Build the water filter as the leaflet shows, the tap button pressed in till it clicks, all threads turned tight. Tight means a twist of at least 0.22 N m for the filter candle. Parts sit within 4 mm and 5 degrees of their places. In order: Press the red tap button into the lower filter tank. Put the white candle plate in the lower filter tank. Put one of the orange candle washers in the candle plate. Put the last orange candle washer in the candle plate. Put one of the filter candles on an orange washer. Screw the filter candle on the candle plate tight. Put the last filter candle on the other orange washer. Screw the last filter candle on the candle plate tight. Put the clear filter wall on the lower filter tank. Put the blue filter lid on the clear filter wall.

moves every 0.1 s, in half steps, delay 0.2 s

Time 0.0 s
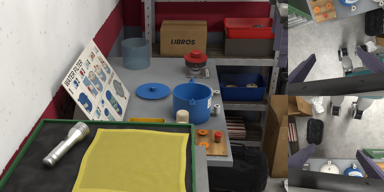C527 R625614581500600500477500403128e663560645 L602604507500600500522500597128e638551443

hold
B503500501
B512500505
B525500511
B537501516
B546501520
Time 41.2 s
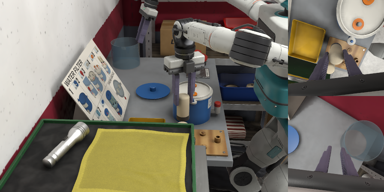C527 R488645669468594491472500596028e585584669 L529644521500600500591500542043e562569454

L519450558500422500500e507454552
L519466560500420500500e507462554
L519480560500418500500e507466554
L519488560502418500500e509468554
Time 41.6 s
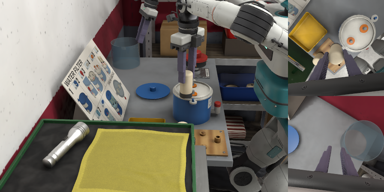C527 R488645669468594491472500596028e585584669 L533630533500600500556500583043e564558466

L519492560502418500500e511470554
L519494558500418500500e513474558
L519498560500418500500e515476560
L519502560502420500500e517478558
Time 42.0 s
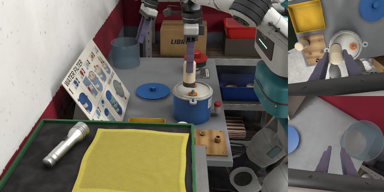C527 R488645669468594491472500596028e585584669 L538628546500600500496500600043e566552479

L517506554502428500500e515482552
L513512544500440500500e513488546
L509518530500458500500
L506520518502474502500
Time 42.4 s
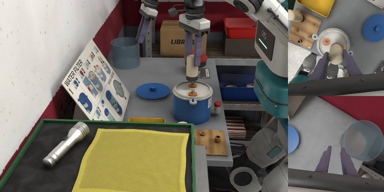C527 R488645669468594491472500596028e585583669 L542629559500600500443500582043e569548491

L502512506
L500502500500498500500
hold
hold
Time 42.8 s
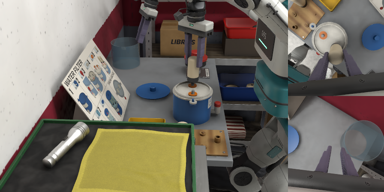C527 R488645669468594491472500596028e585583669 L542632562499600500430499571043e569548494

L500504500
L502508500
L502512500
L500516500
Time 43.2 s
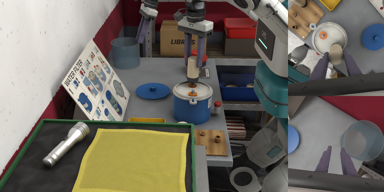C527 R488645669468594491472500596028e585583669 L542633562500600500430500571043e569548494

L500518500
L500514500
L500506500
L500502500
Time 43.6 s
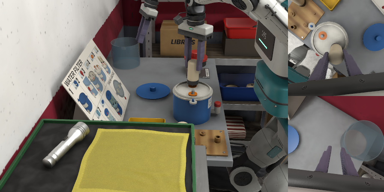C527 R488645669468594491472500596028e585583669 L543636562500600500430500571043e568549494

hold
hold
L500502500500532500500
L500502500500566500500e484516490
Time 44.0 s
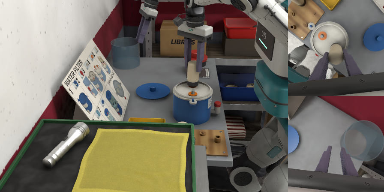C527 R488645669468594491472500596028e585583669 L543637562500600500430500571043e568550494

L500502500502586500500
L500502500502600500500e478526484
L500502500502606500500
L500502500502606500500
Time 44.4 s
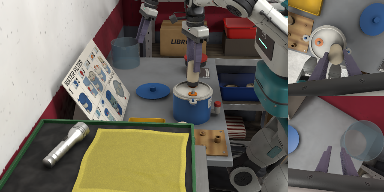C527 R488645669468594491472500596028e585584669 L542637562500600500484500599043e564554492

L500502500502606500500e478528488
L500502500500606500500
L500502500500606500500e482528492
L500502500500606500500
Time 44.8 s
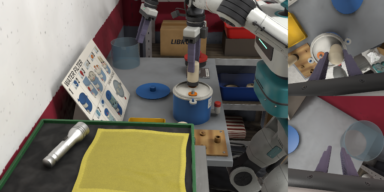C527 R488645669467594491472500596028e585583669 L542637562500600500561500579043e559561490

L500502500500606500500e484526494
L500502500500606500500
L502502500500606500500e488524496
L502502500500606500500
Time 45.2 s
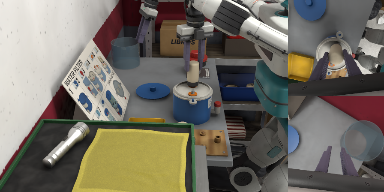C527 R488645669468594491472500596028e585583669 L542637562500600500599500510043e555567488

L502502500500606500500e490522498
L500502500500606500500
L500502500500606500500
L500502500500606500500e492520500
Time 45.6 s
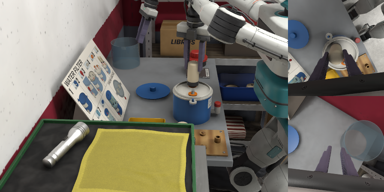C527 R488645669468594491472500596028e585584669 L542637562500600500576500435043e553572488

L500502500500606500500
L500502500500606500500e494516502
L500502500500606500500
L500502500500602500500
